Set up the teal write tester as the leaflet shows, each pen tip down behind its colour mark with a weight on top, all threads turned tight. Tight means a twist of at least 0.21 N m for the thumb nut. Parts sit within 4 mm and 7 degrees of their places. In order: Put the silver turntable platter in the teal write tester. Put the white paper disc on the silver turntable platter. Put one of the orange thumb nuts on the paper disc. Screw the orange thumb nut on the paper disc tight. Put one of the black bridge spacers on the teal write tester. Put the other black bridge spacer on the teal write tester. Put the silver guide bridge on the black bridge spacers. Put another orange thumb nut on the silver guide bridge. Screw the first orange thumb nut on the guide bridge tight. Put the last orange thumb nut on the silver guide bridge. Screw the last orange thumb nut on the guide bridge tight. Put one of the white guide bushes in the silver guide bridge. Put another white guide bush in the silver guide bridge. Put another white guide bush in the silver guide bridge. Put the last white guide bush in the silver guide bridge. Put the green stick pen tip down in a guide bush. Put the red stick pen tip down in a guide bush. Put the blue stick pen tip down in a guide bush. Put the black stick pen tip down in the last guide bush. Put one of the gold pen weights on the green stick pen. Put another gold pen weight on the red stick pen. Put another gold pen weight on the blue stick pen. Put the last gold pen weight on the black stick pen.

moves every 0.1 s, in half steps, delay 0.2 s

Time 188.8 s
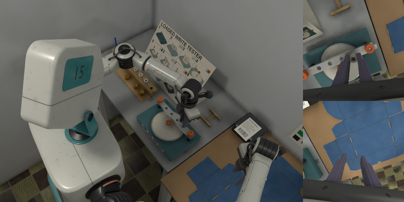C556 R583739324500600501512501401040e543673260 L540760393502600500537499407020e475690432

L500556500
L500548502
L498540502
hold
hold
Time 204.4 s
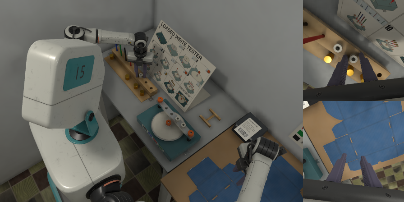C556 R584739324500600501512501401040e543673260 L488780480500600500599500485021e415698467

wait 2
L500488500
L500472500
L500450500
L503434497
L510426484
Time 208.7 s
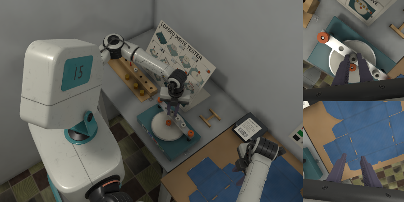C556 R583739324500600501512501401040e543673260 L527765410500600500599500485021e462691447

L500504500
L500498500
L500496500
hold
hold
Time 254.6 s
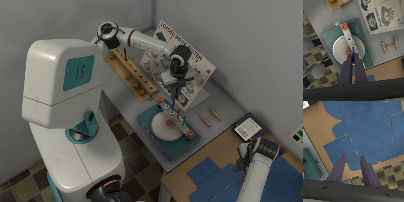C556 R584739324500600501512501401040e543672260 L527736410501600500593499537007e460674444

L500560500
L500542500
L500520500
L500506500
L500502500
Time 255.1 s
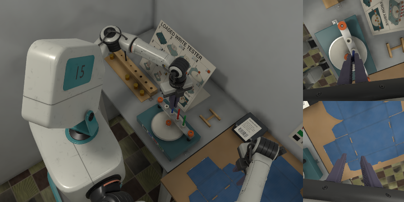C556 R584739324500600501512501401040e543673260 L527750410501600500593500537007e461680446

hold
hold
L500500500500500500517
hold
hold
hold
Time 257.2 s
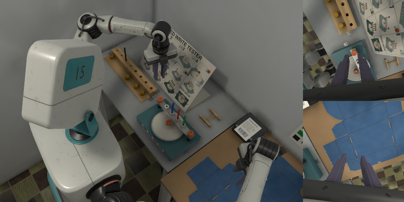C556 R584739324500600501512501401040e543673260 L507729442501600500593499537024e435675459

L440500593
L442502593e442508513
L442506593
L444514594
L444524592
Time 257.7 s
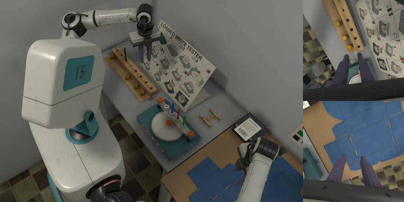C556 R584739324500600501512501401040e543673260 L491729467501600500593500537024e417679464

L445534590
L446542586
L448548585
L448550583
L451548581
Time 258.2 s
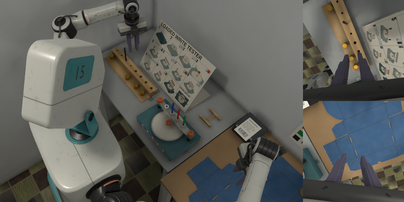C556 R584739324500600501512501401040e543673260 L476739492500600500593500537024e406686466

L454544576e489512502
L465532556e494504501
L477520536
L490508516
hold
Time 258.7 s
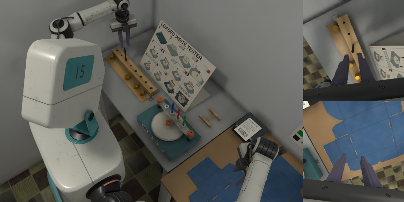C556 R583739324500600501512501401040e543673260 L465750509500600500593500537024e403689466

hold
hold
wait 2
L502500498
hold
hold
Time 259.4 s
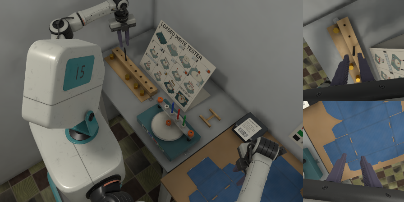C556 R584739324500600501512501401040e543673260 L465750509500600500593500537024e403689466

hold
L500508502
L500520502
L498534502
L498544500
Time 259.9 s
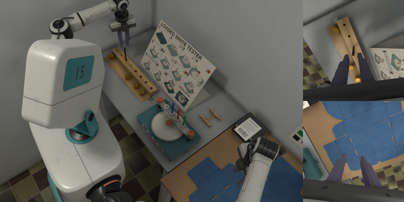C556 R584739324500600501512501401040e543673260 L465751509500600500593500537024e403689466

L500544500
L500542500
L500530500
L500518500
L500508500
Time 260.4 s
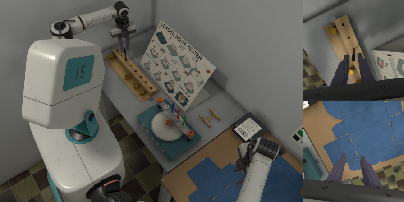C556 R584739324500600501512501401040e543673260 L465762509500600500593500537024e403693466

hold
hold
L500500500500500500496
hold
hold
hold
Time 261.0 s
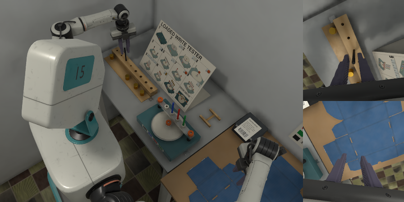C556 R584739324500600501512501401040e543673260 L465764509500600500593500537024e403693466

L500500500500500500496
hold
L500500500500500500496
hold
L500500500500500500497
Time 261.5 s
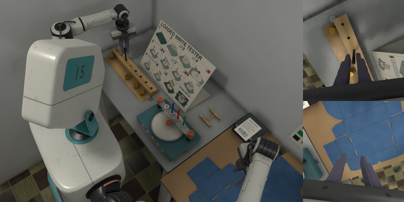C556 R584739324500600501512501401040e543673260 L465764509500600500593500537012e403693466

hold
L500500500500500500497
hold
hold
hold
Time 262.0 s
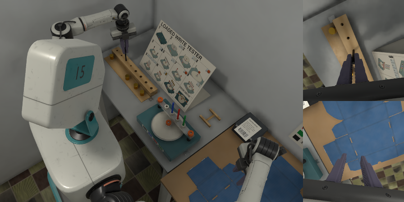C556 R584739324500600501512501401040e543673260 L465764510501600500593499537007e403693466

L498490500
L498476500
L498456500
L498440498
L504428493
L512426484
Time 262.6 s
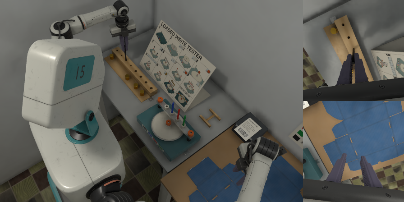C556 R584739324500600501512501401040e543673260 L465755509500600500593500537007e403691466

L526442459
L542462434e509480498
L551476419
L554482414
L553486412
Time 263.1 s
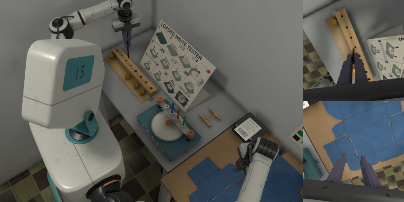C556 R584739324500600501512501401040e543673260 L473741496500600501593500537007e405686466

L553486412
L555486412
L555486412e544480496
L555486412e547476492
L555484412
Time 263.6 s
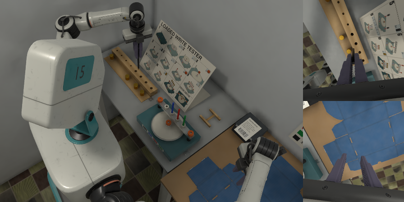C556 R584739324500600501512501401040e543673260 L488737472500600501593500537007e414682465

L555484412
L555484412
L553486412
L553486414
L554486414
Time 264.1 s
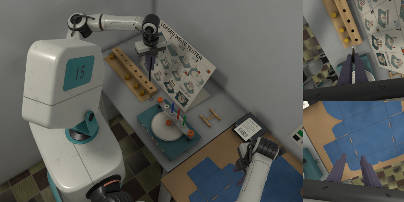C556 R584739324500600501512501401040e543673260 L503733448500600501593500537007e430677462

L554486414e567476466
L552486417
L548486425
L535492444
L520494466
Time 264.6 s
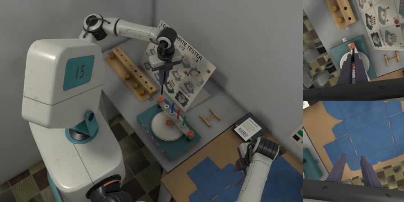C556 R584739324500600501512501401040e543672260 L517729425500600500593500537007e448672452

L510496484
hold
hold
hold
hold
hold
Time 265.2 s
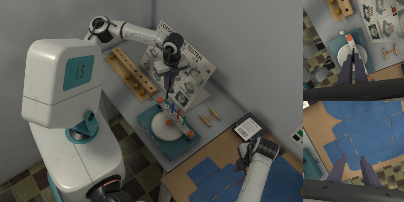C556 R584739324500600501512501401040e543673260 L520728420500600500593500537007e452671450

L498502502
hold
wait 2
L503508495
L505518489
L505530487
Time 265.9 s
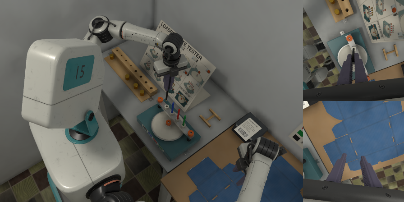C556 R584739324500600501512501401040e543673260 L520729420500600500593500537007e452672450

L504538491
L503548495
L502556498498500500500
L500564500
L500562502500500500500
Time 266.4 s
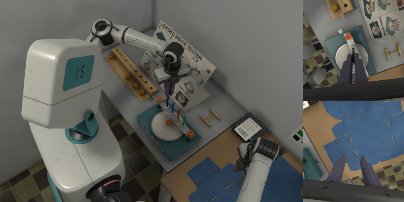C556 R584739324500600501512501401040e543673260 L521741418500600500593500537007e453677451

L500542500
L500520500
L500506500e498496500
hold
hold
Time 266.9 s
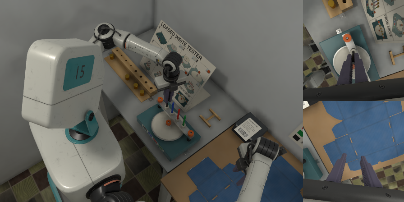C556 R584739324500600501512501401040e543673260 L521750418500600500593500537007e454681452

L500500500
L500500500500500500517
hold
hold
hold
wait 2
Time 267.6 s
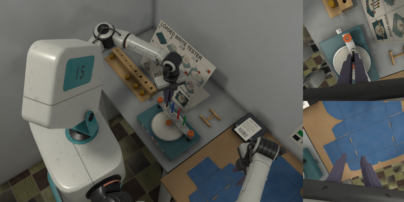C556 R584739324500600501512501401040e543673260 L521750418500600500593500537024e453681452

hold
hold
L500490500
L500478500
L500458500
